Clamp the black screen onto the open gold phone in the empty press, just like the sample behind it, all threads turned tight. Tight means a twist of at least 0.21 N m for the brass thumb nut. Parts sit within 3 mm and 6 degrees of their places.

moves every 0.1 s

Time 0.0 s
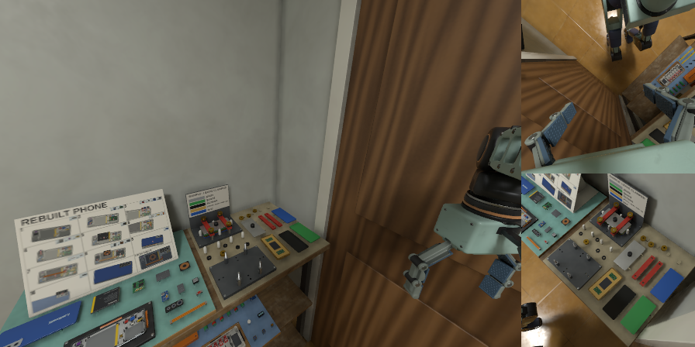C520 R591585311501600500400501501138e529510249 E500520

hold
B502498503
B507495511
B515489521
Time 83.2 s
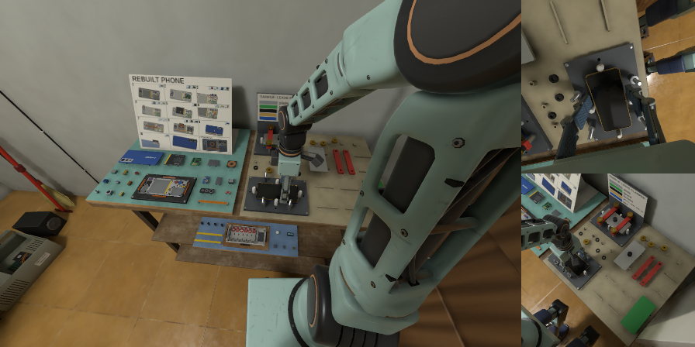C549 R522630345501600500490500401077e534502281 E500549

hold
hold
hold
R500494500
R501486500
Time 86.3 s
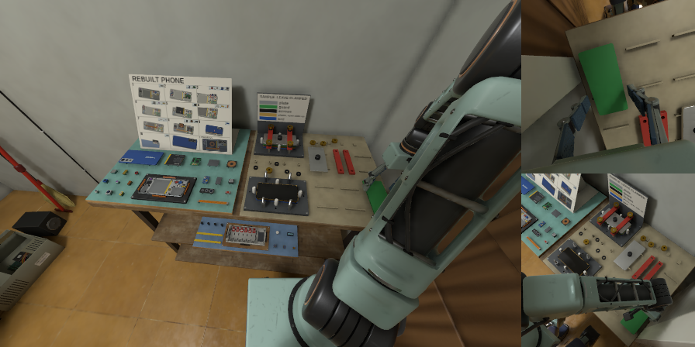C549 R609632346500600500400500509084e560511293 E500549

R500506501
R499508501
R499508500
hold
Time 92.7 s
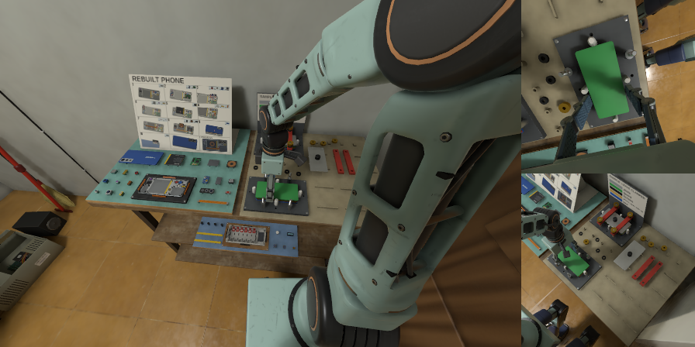C549 R510630346500600500489500401078e533503284 E500549

hold
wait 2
R500494500
R501487500
R504479503
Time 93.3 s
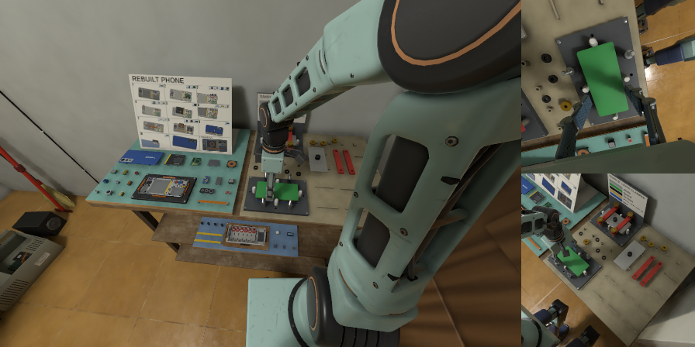C549 R510627347500600501489501401078e532502282 E500549

R510475509
R521475519
R531481527499500500489
R537489533
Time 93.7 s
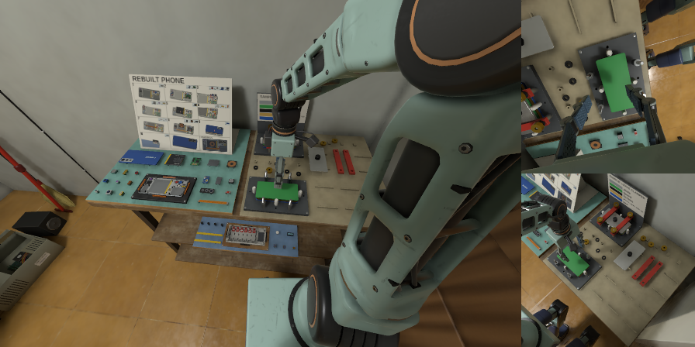C549 R519617354500600500489500401078e534502281 E500549

R538496535500500500478
R538499535
R538500534501499499485
R539500535
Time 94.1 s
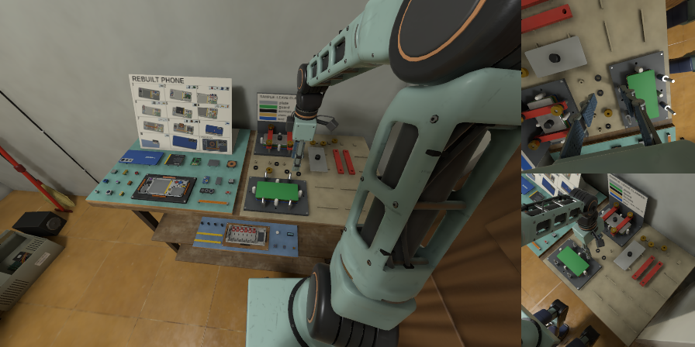C549 R535616368500600500490500401050e540506291 E500549

R538500535500500500484
R538502535
R538505534
R536511533501499499500
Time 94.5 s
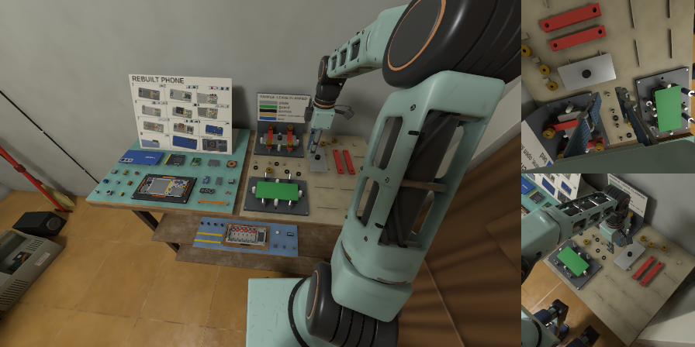C549 R552617383500600499490499401034e547513303 E500549

R532518529
R522523520
R511523511
R503515504
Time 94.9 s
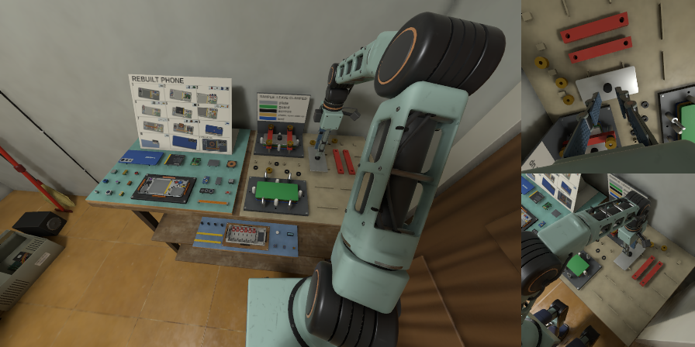C549 R562625392500600499490499400034e553521313 E500549

R501507501
hold
hold
hold
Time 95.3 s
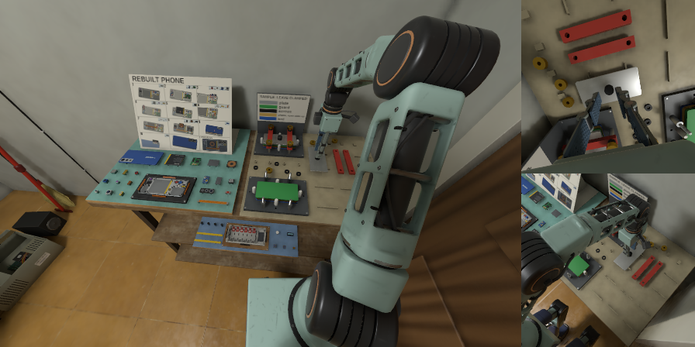C549 R563627392501600500490500400034e553522313 E500549

hold
hold
R502505498500501500500
R503510496500502500500
R503513497
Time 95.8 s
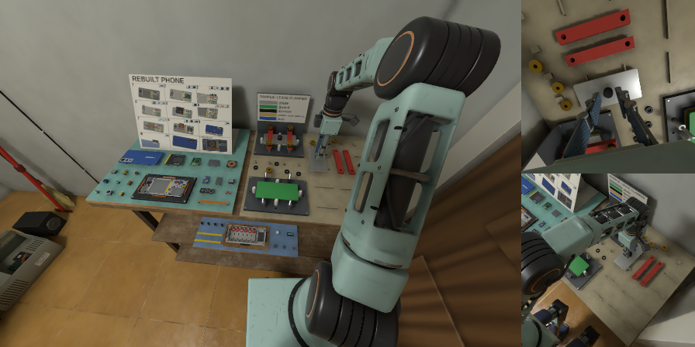C549 R563630391501600500489500401034e553522313 E500549

R501512499
R500508500
hold
R500500500
R500500500500500500466
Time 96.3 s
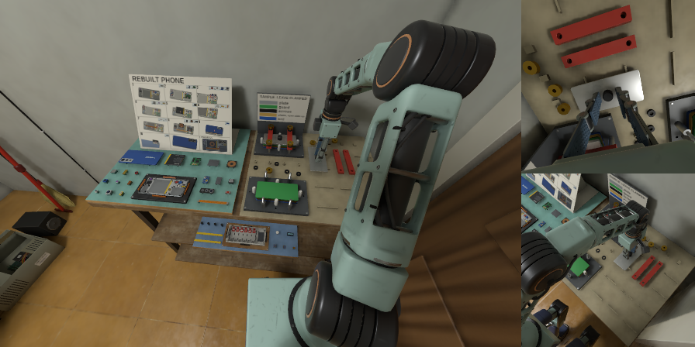C549 R563633391501600500489500401034e554523314 E500549

hold
hold
hold
hold
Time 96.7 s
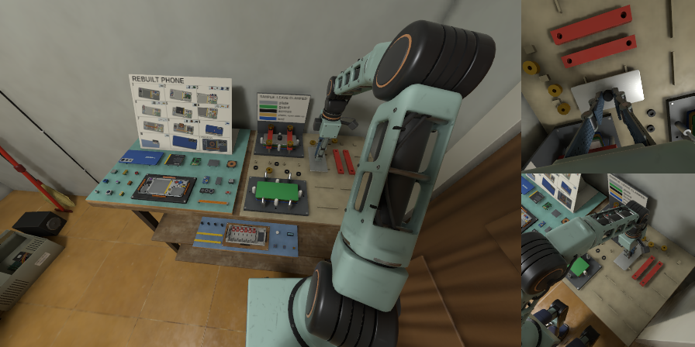C549 R563633391501600500489500401021e554523314 E500549

hold
hold
hold
R500492500
R500483500
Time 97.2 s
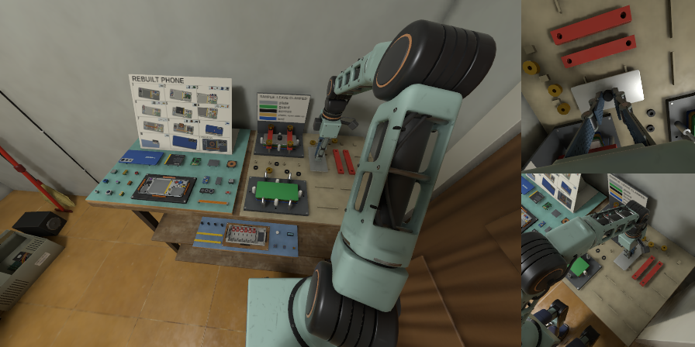C549 R563632391501600500489500401021e553522314 E500549

R499467499500503500500
R495456495500508500500
R481459482500520500500
R467471468500533500500
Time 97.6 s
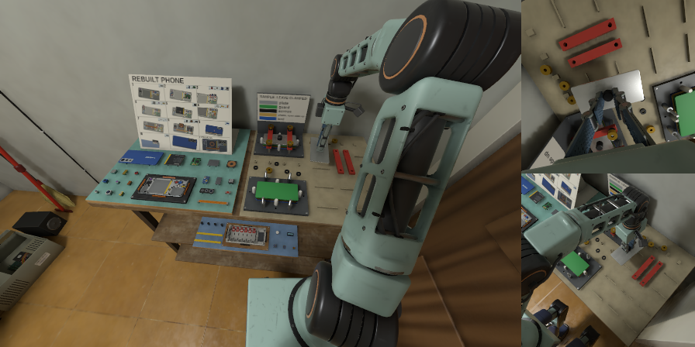C549 R560616388501600500474500403021e549516306 E500549

R458485460500540500500
R456494456499541500500
R455499455499541500500
R456500456499541501500
